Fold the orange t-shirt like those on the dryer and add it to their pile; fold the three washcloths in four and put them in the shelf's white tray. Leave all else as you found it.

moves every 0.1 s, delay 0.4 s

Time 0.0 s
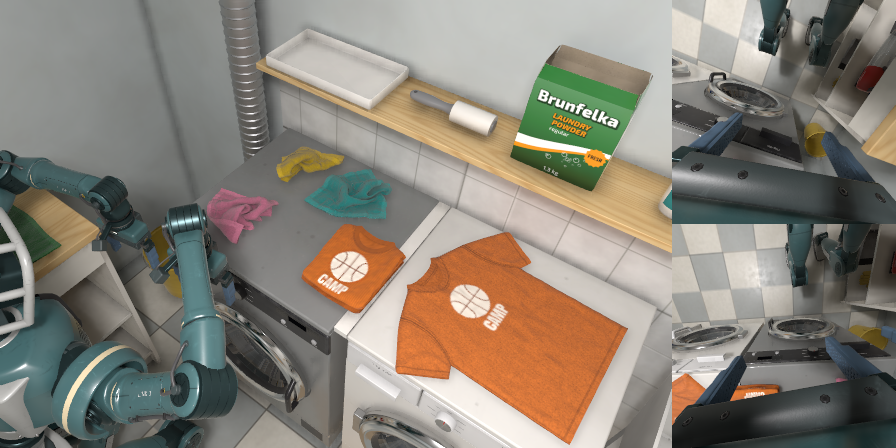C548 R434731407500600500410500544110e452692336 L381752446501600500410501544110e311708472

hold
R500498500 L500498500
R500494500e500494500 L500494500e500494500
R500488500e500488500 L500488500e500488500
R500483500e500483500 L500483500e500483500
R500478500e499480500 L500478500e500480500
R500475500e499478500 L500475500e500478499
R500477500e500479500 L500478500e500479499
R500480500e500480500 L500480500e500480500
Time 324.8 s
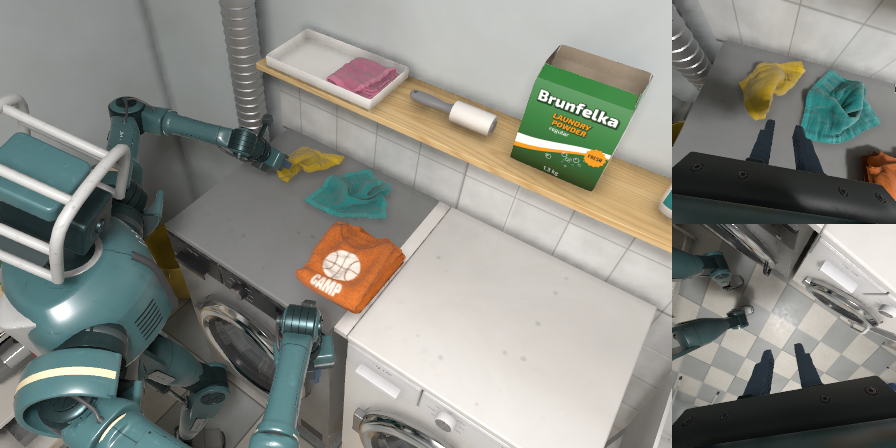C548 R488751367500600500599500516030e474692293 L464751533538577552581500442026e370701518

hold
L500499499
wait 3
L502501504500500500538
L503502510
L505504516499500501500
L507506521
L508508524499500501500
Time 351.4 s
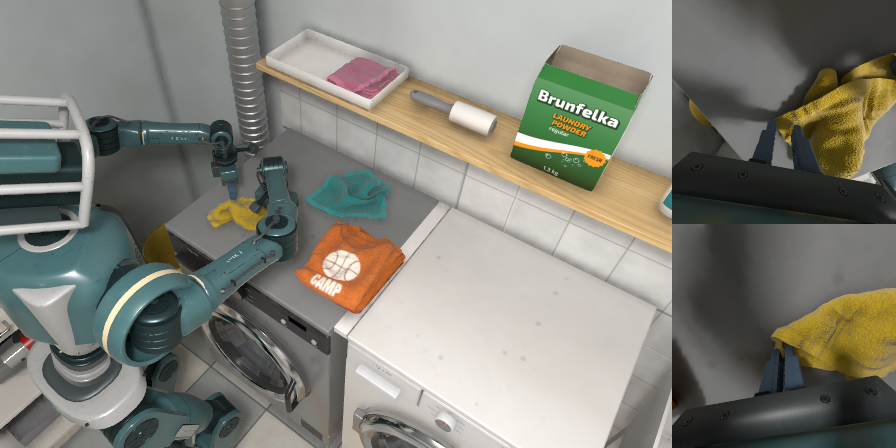C548 R460785502500600500406500535005e471712429 L423779528502600492526492404022e351712512

L501501501
hold
hold
hold
hold
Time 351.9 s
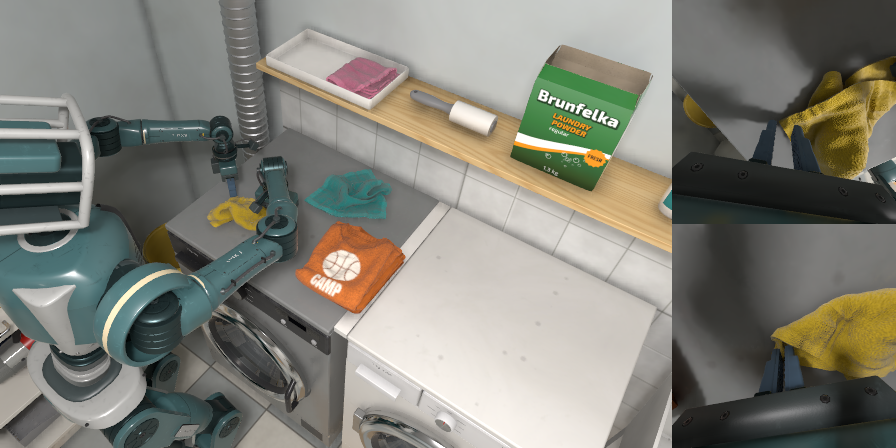C548 R460785502500600500406500535005e471712429 L423779530503599489526488404022e352712511

hold
L500501500
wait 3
L501503500
L501505499502500500500
L502508498503500501500
L502510497504500501500
L502509497503500501500
R500503499 L501506498502500500500
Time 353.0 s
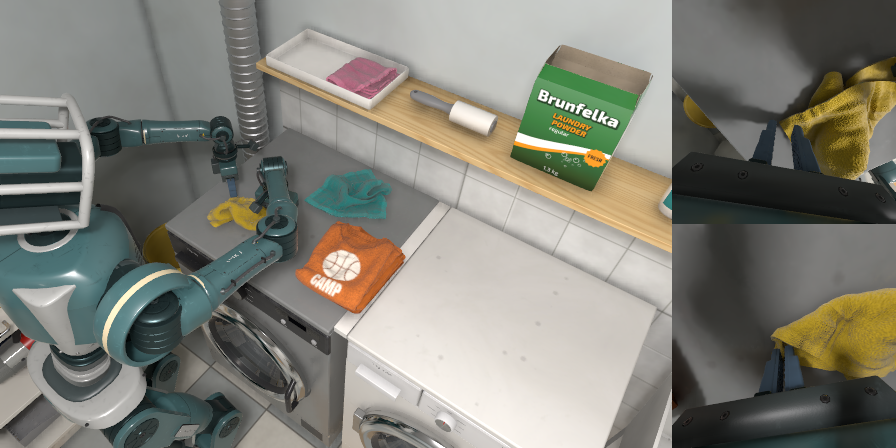C548 R460785502500600500406500535005e471712429 L423779530503599489526488404022e352713511

hold
hold
hold
L500502500500500501500
hold
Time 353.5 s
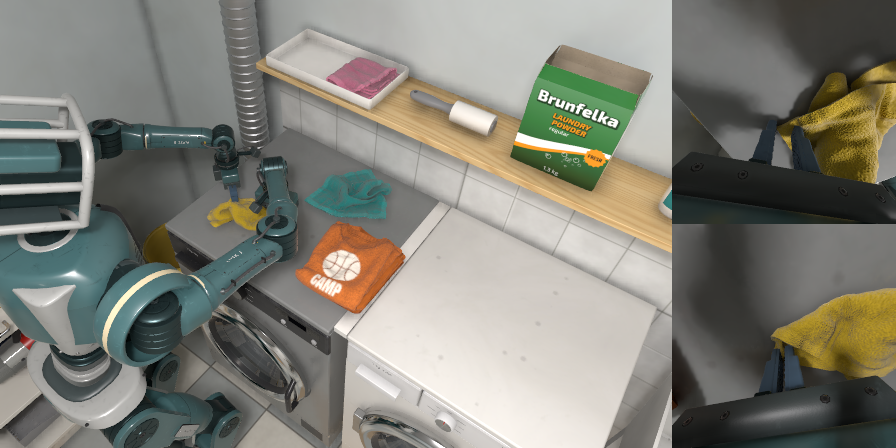C548 R460785502500600500407500535005e471712429 L424783528502600494526494404022e352714511

L500503500
L500504500
hold
hold
hold
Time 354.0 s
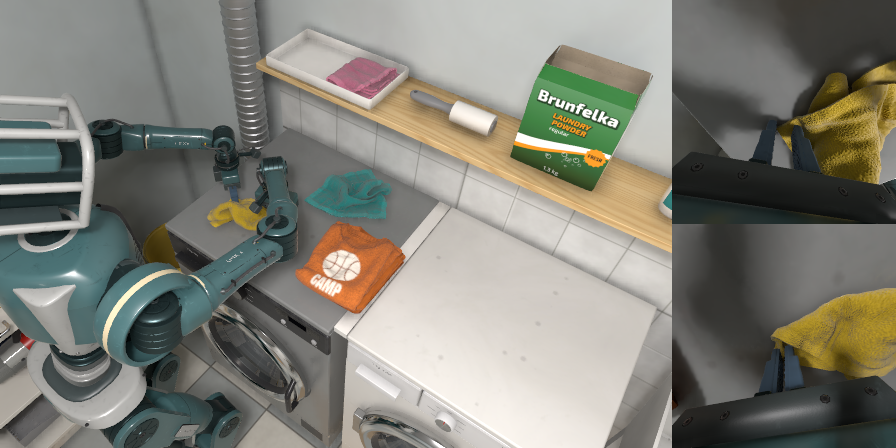C548 R460785502500600500407500535005e471712429 L424784528501600495526495404022e353714511

hold
L500504500500500500497
hold
L500503500500500500497
hold
L500504501500500500497
hold
L499504500500500500497
hold
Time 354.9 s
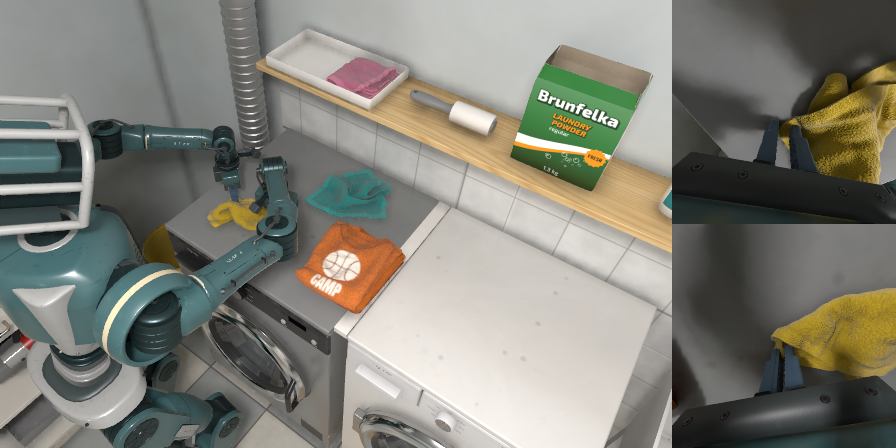C548 R460785502500600501407500536005e471712429 L424784528502600495526494404016e353714511

L499504500500500501497
hold
L500504501500500500497
hold
hold
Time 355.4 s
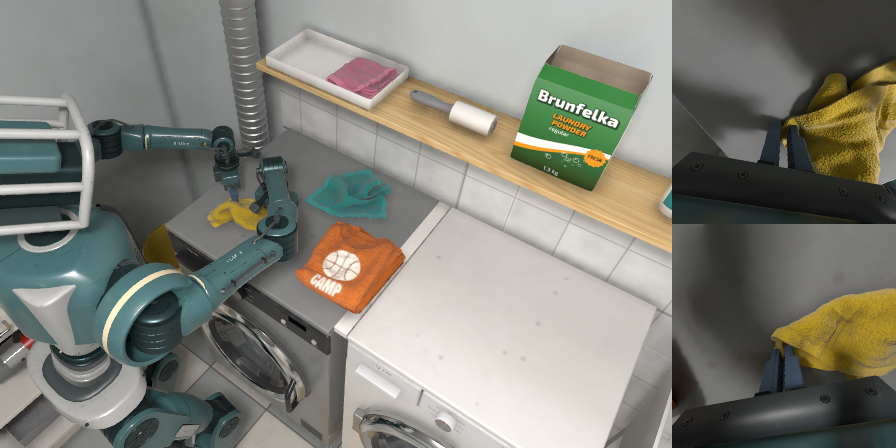C548 R460785502500600501407500536005e471712429 L424784528502600495526494404011e352714511

hold
L499504501
L499504501500500501508
hold
hold
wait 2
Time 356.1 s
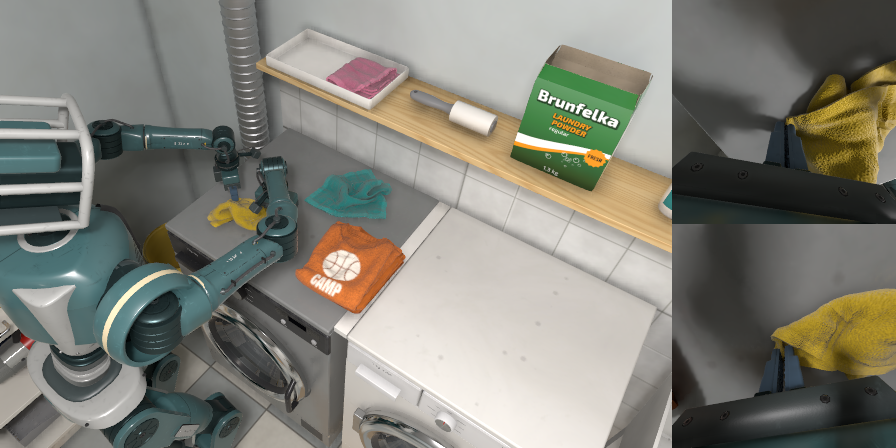C548 R460785502500600501407500536005e471712429 L424784528502600495526494404003e353714511

hold
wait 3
R501499499499501500497 L499500501501501500504
R502494499499503500500 L499495501502501500500
R502486499500504500500 L498488501503501501500
R502479498500506500500 L498480500503502501500
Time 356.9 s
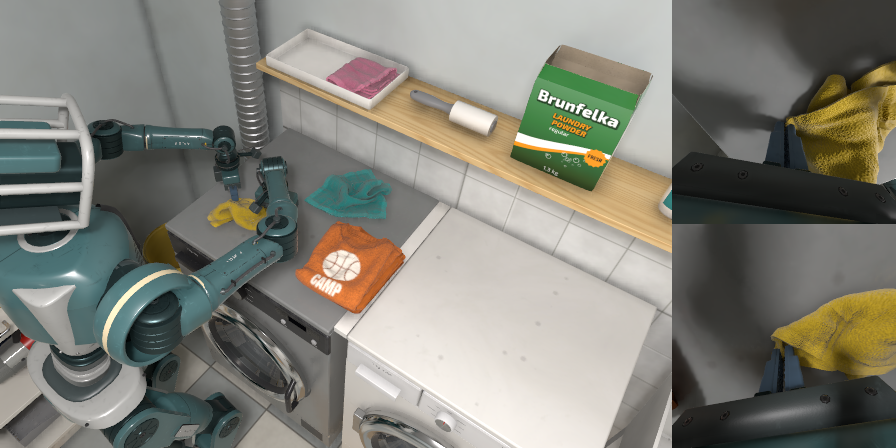C548 R460785502500600501407500536005e471712429 L424784528501600494526494404003e353714511

R503474497500510500500 L498475500503504501500
R502473497499513500504 L497474499502506501500
R502474495499516500500 L496474498501507500500
R500475493500518500500 L494475496501508500500
R498475491500518500500 L492476495500508500500
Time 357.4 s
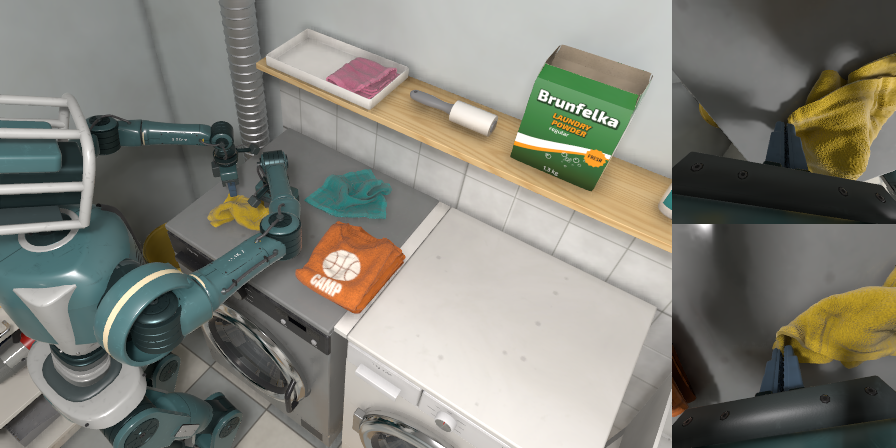C548 R461779501500600500409500541004e473709428 L423779528501600498524498403002e351711512

R497475490500518500500 L492475493500508500500
R497475488500519500500 L491475492500508500500
R496475487500519500500 L491475492500508501500
R495476487499519500500 L491476491500507501500
R495477488499519500500 L491477490499508500500
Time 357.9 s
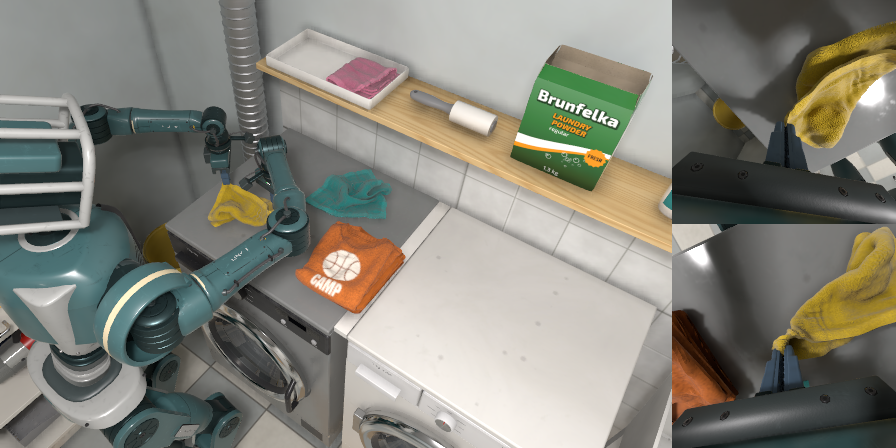C548 R461763497500600500427500569004e478702425 L420764527500600501510501400002e347705514

R495477488500519500500 L490477491499508500500
R494475487500518500500 L491476490500508500500
R493473486500519500500 L490473488500509500500
R492471485500519500500 L489470487500511501500
R491470484500519500500 L488470486500511501500
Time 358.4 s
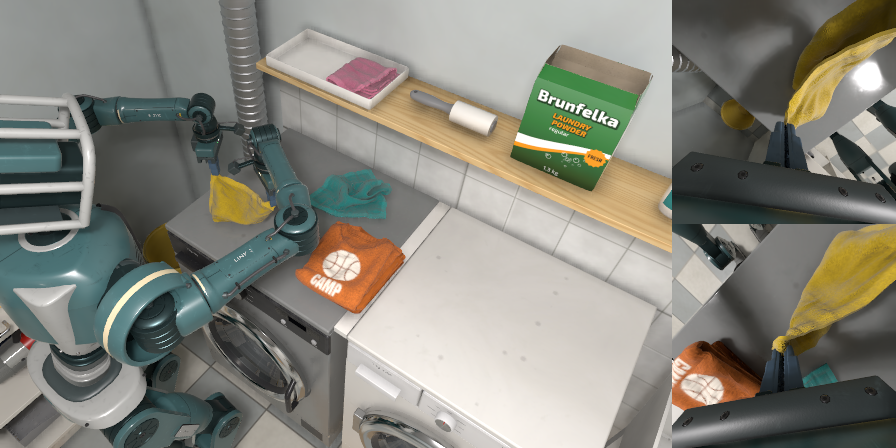C548 R459750491500600499456501590004e483695420 L415750522500600500495500400002e341699515

R490470483499519500500 L488471485500511500500
R490470483499518500500 L487471485500511500500
R489470483500518500500 L486471485500511501500
R489471481500519500500 L486471483499511501500e490483498
R489472481500519500500 L486472482499511500500e489476496
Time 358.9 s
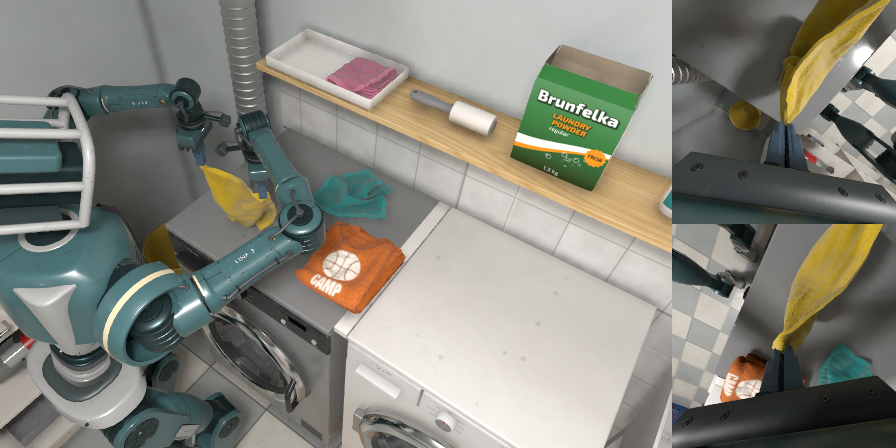C548 R455734483500600500490500599004e486687415 L410735515500600501476501403002e336692515

R487472481500518500500 L486472482500511500500e489475495
R487474482500517500500 L487474483500510501500e490478495
R489478484500515500500e498478491 L489479485500508501500e492482495
R491483487499512500500e497476490 L491483487500507500500e492484495
R493487491499509500500e497483493 L492488490499505500500e493487496
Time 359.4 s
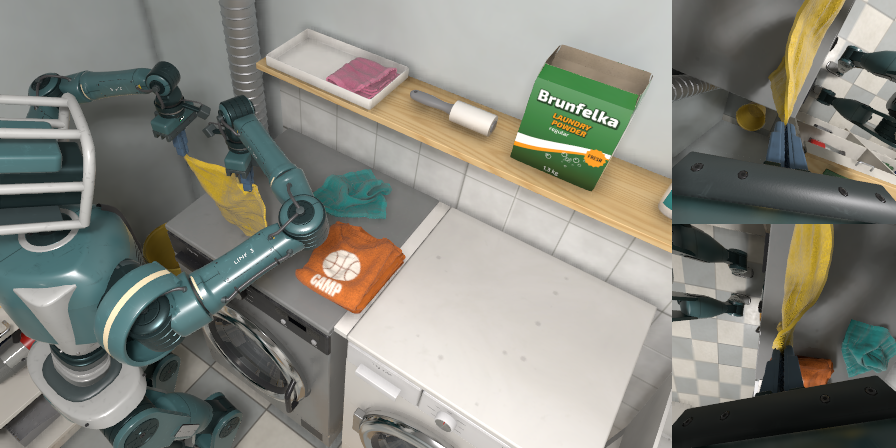C548 R449720474500600500521500598004e487679411 L403720506500600500458501409002e331683514

R496492494500506500500 L495492494499503500500e496490496
R498496497500503500500 L498496497500502500500
hold
hold
hold
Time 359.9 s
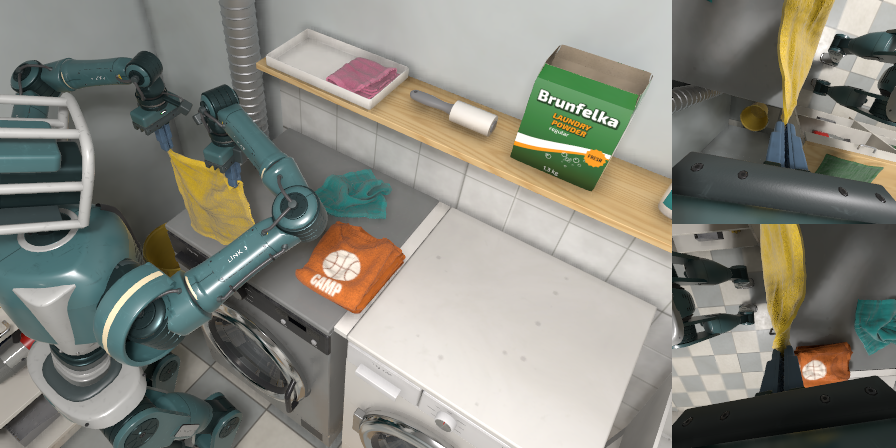C548 R443708465500600499545500589004e486668406 L397709498500600500445500416002e326674511

hold
hold
hold
hold
hold
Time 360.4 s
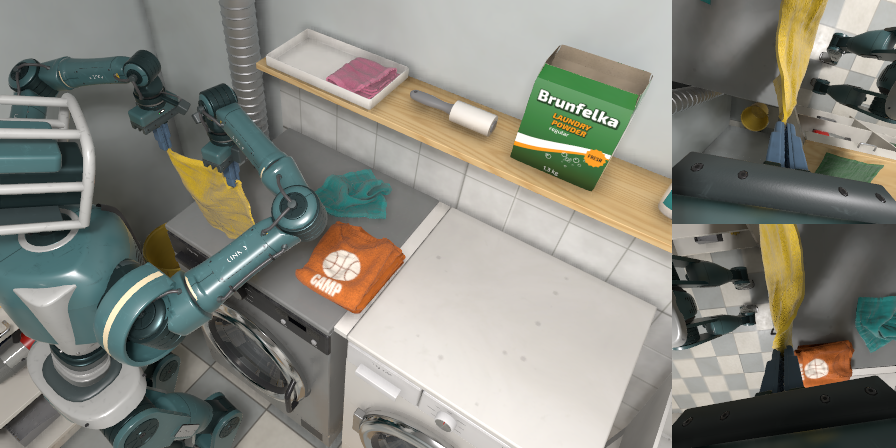C548 R443707465500600499547501588004e486668406 L397708498500600501444501417002e325672511

hold
hold
hold
hold
hold
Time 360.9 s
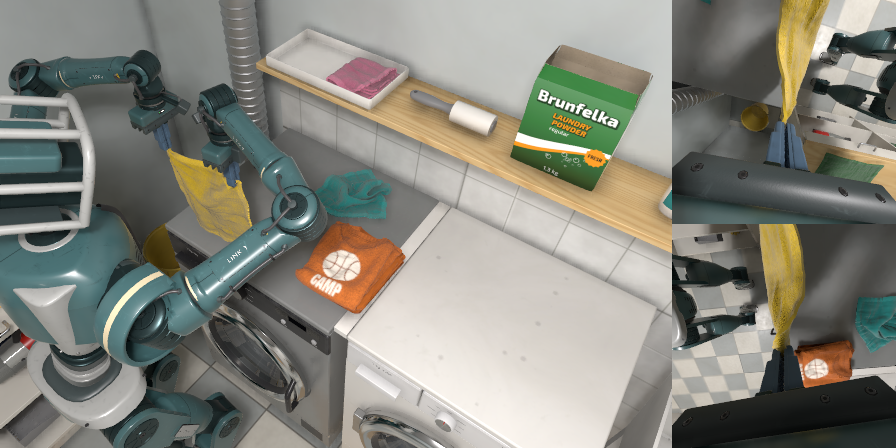C548 R443708465500600499547501588004e486668406 L397708498500600501444501417002e325672511

hold
hold
hold
hold
hold
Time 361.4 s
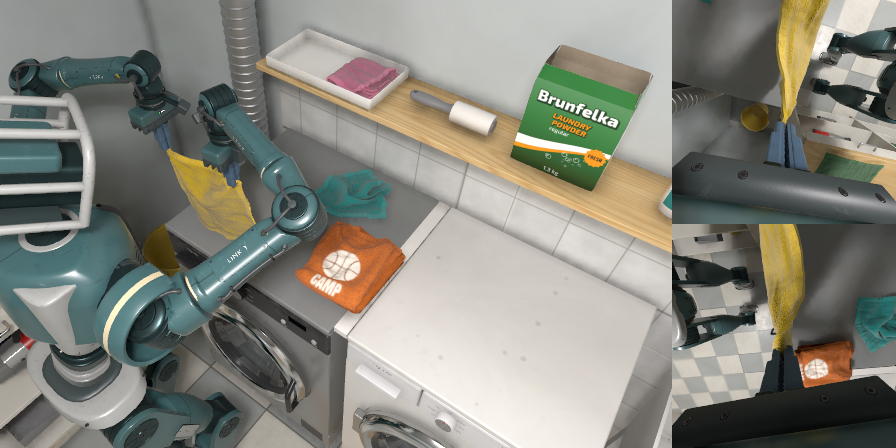C548 R443708465500600499547501588004e486668406 L397708498500600501444501417002e325672511

hold
hold
hold
hold
hold
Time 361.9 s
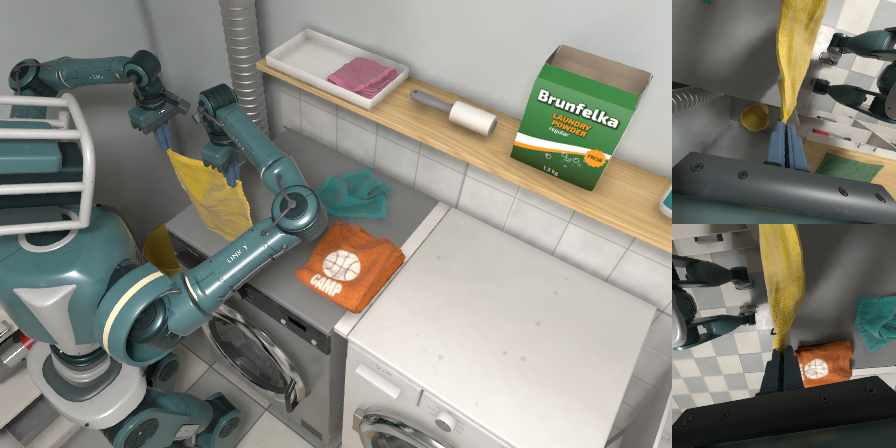C548 R443708465500600499547501588004e486668406 L397708498500600501444501417002e325672511

hold
hold
hold
hold
hold
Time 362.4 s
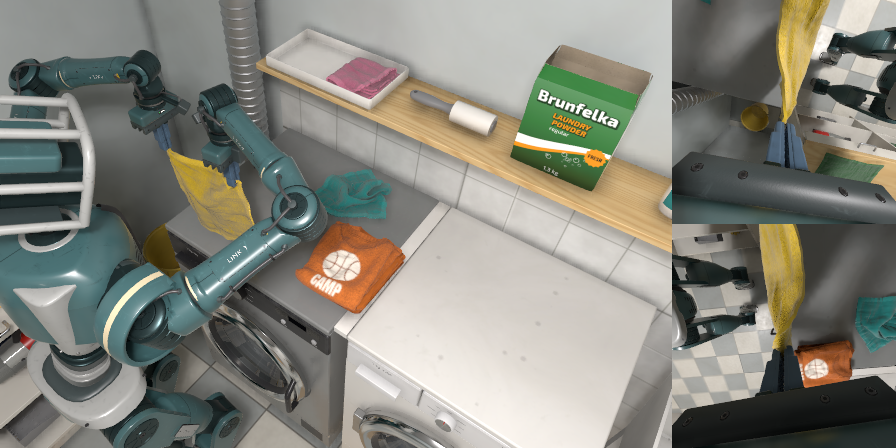C548 R443708465500600499547501588004e486668406 L397708498500600501444501417002e325672511

hold
hold
hold
hold
hold
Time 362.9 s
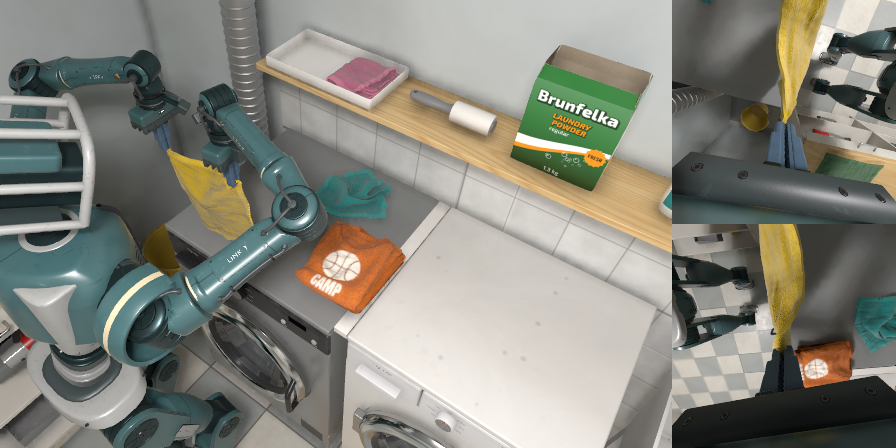C548 R443708465500600499547501588004e486668406 L397708498500600501444501417002e325672511

hold
hold
hold
hold
hold
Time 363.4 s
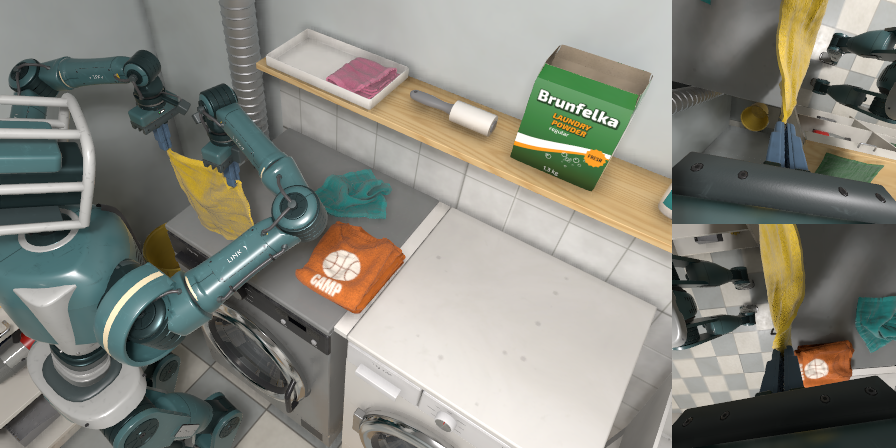C548 R443708465500600499547501588004e486668406 L397708498500600501444501417002e325672511

hold
hold
hold
hold
hold
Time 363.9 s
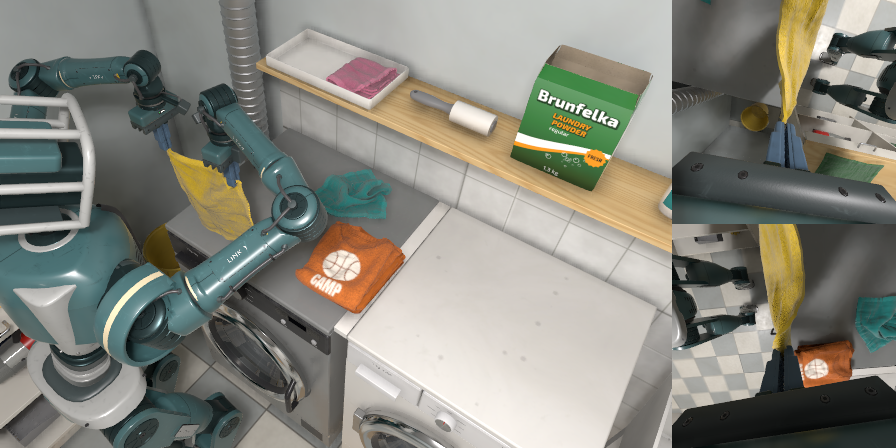C548 R443708465500600499547501588004e486668406 L397708498500600501444501417002e325672511

R500500498500501500500 L499500500
R500500496500503500500 L497499499500501500500
R499499494501504500500 L495498497
R498499492501504500500 L494498496500502501500
R498499491500505501500 L493498496499502501500
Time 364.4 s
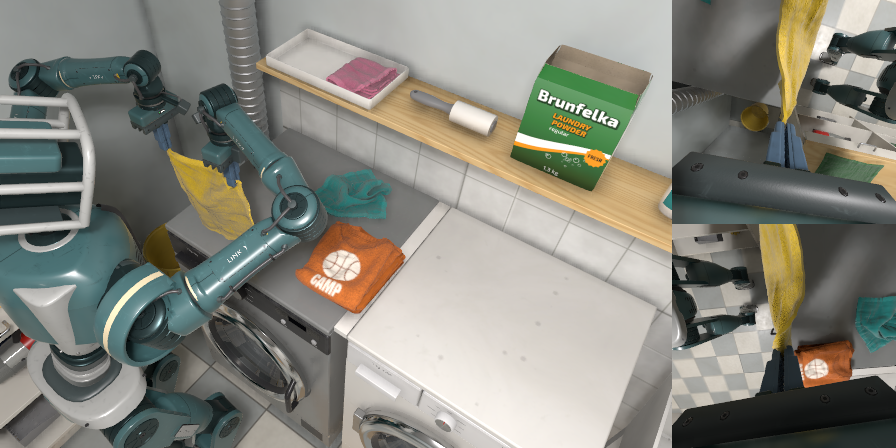C548 R443708465500600499547501588004e486668406 L397708498500600501444501417002e325672511

R499499491500505501500 L493498496
R499499493500504500500 L494499497500501500500
R499499495 L496499498
R499500497500501500500 L498499499500501500500
R500500499500501500500
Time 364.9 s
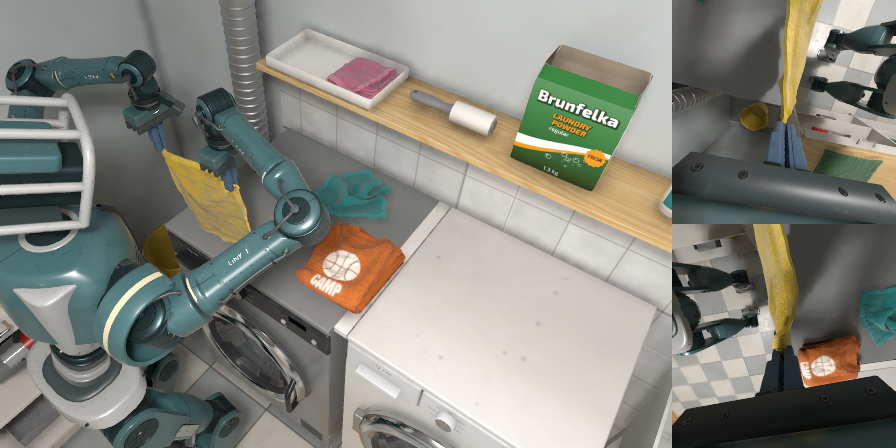C548 R442707461499600500553500585004e487667403 L394707496500600500442500418002e324672511

hold
hold
hold
hold
hold
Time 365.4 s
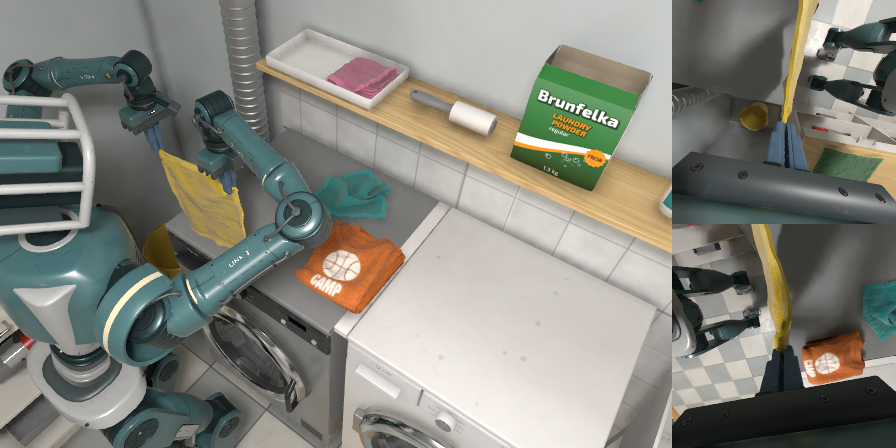C548 R442707459500600500556500583004e488667402 L392707495500600500441500419002e322672510

hold
hold
hold
hold
hold
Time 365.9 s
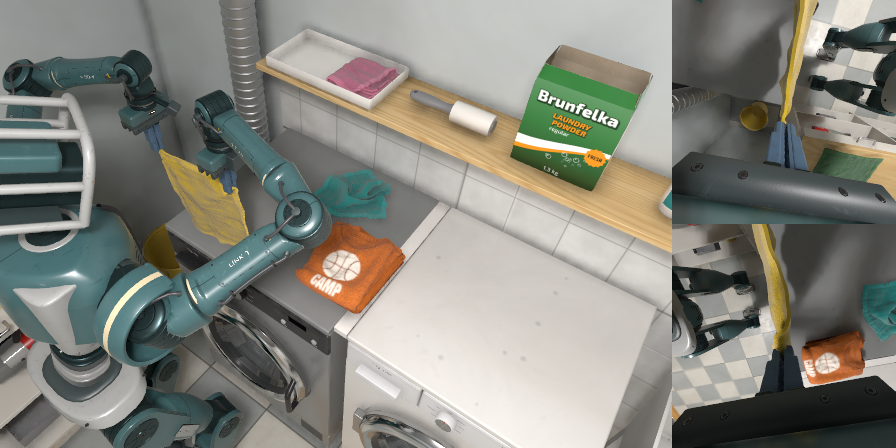C548 R442707459500600500556500583004e488667402 L392707495500600500441500419002e322672510

hold
hold
hold
hold
hold
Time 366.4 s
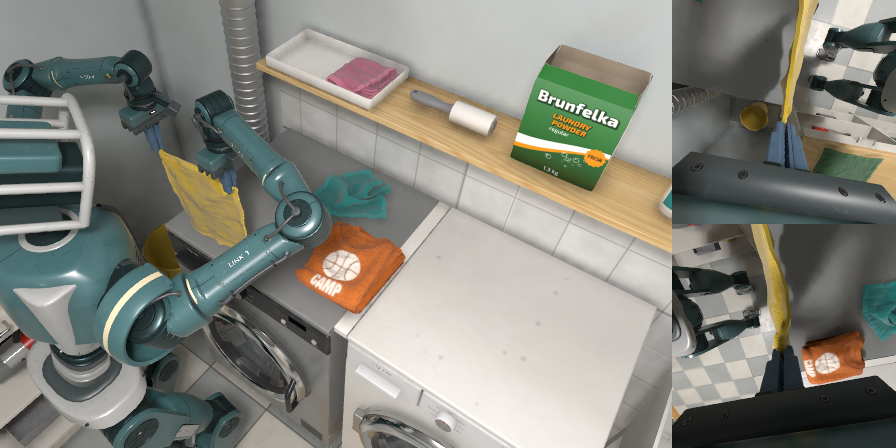C548 R442707459500600500556500583004e488667402 L392707495500600500441500419002e322672510

hold
hold
hold
hold
hold
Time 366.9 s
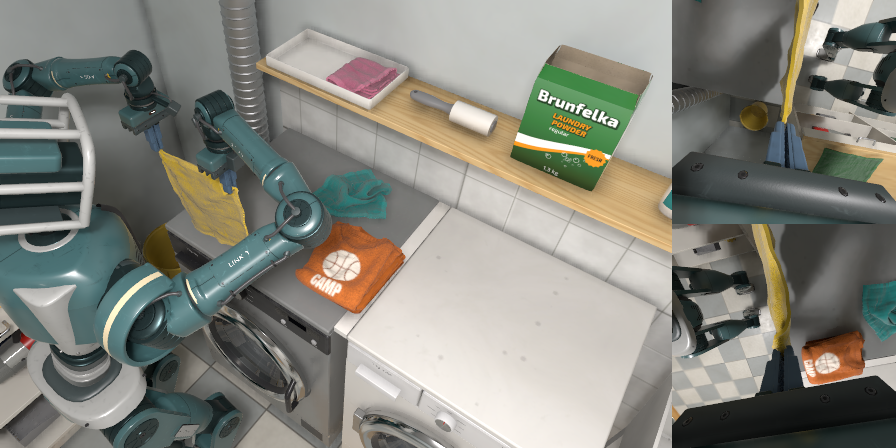C548 R442707459500600500556500583004e488667402 L392707495500600500441500419002e322672510

R498503497 L498501497
R496506494 L495503494
R493511490 L492506489
R491516487 L490509486
R490521486 L489512486
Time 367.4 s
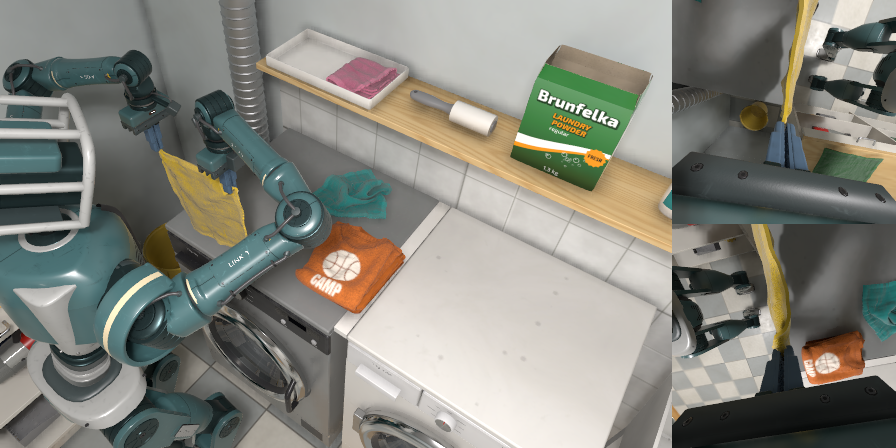C548 R442707459500600500556500583004e488667402 L392707495500600500441500419002e322672510

R491524487 L490515488
R493527490 L493521491
R496528494500500500500e503508500 L495526494
R498529497 L497528496
R499527499 L499528499
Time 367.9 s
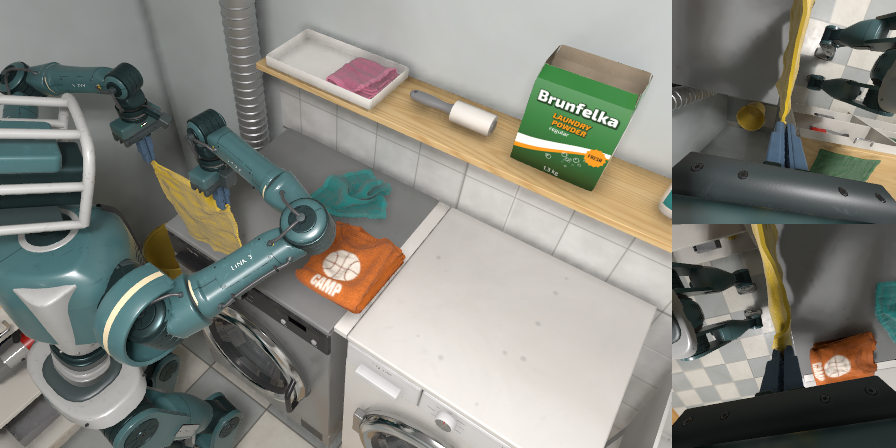C548 R438714453500600500556500583004e490669400 L388711490500600500441500419002e319674510

R506521508 L506522508e501507502
R513514518 L513514518
R517509523 L517509523
R517507524 L518507524
R517507524 L518506523
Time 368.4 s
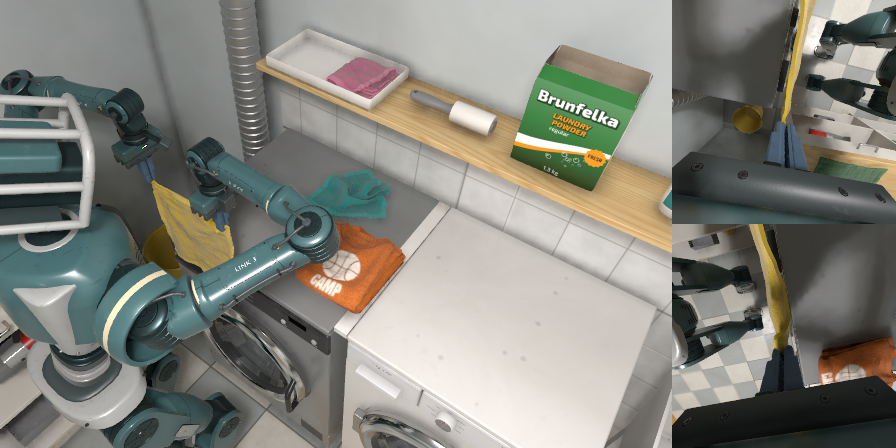C548 R436730451500600500556500583004e492675400 L386726487499600500441500419002e316680511

R517507523 L517507523
R517508523 L517508523
R517508523 L517509523
R517509523 L517509523
R517509523 L517509523e514500501
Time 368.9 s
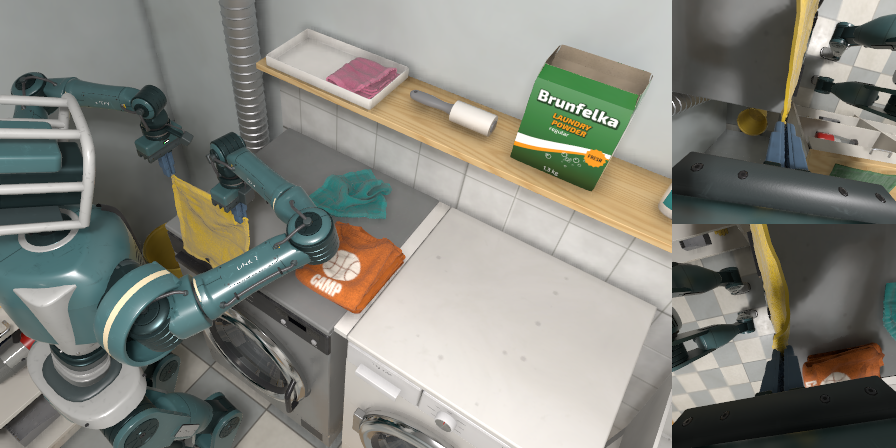C548 R445735463500600500556500583004e492680404 L395731499499600500441499419002e321682513

R517509523 L517509523500500499500
R516509524 L517508523
R516509524 L517509523
R516508523e492503512 L517509523
R517509523e491503513 L517510523
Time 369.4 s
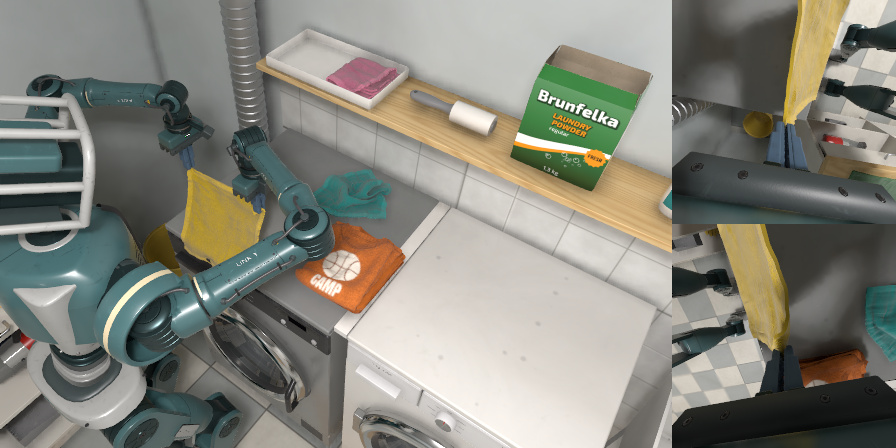C548 R454740476500600500556500583004e490684409 L404736512499600500441499419002e329684514

R517509523 L517509523
R517509523 L517509523
R517509523 L517509523
R515509521 L516509522
R514507519 L514508519
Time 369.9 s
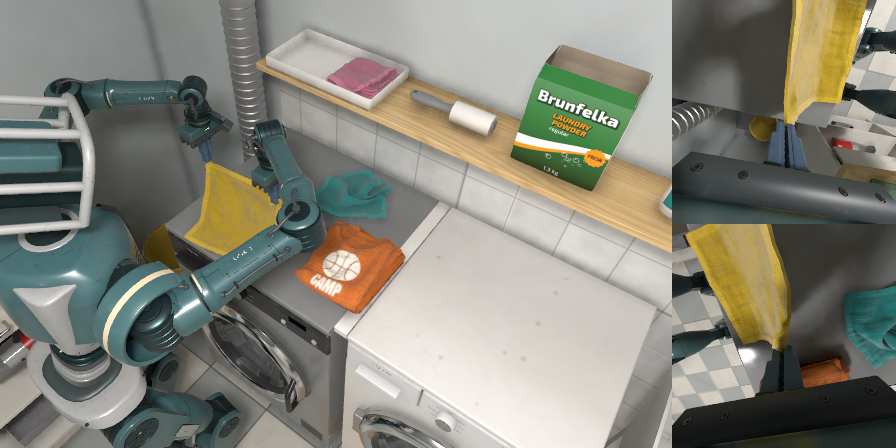C548 R463745488500600500556500583004e486687416 L413741525500600500441499419002e338687514

R511506515 L511506514
R507504510 L507504509
L503502505
hold
hold
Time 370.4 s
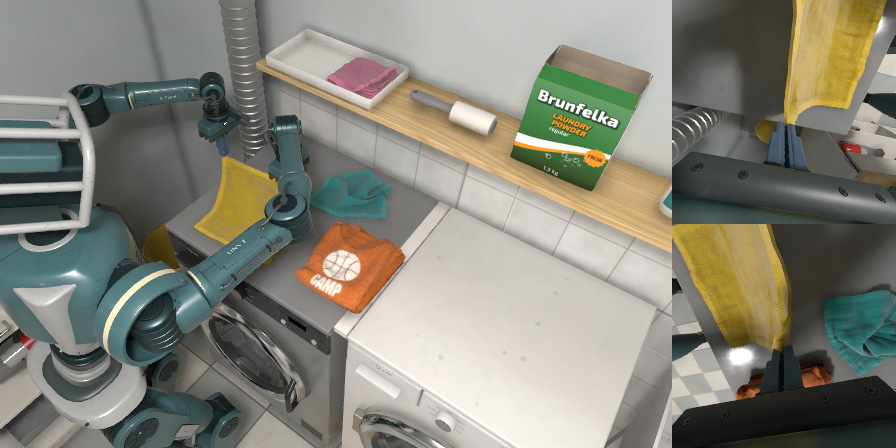C548 R472750500500600500556500583004e479691424 L421745536500600500441499419002e350690513

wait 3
L500499500
hold
L500499500
hold
hold
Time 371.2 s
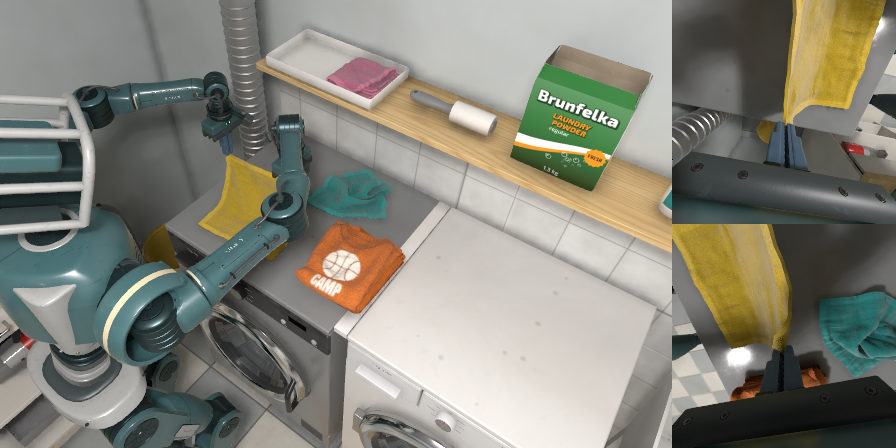C548 R473751501500600500556500583004e476692426 L423746538500600500441500419002e352691513

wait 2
R500503500500499500500 L498502497500501500500
R500506499 L496504495500502500500
R499509497500498500500 L494508492500503500500
R499512496500497500500 L493511488500504500500
R498515495500496500500 L492513486501505499500
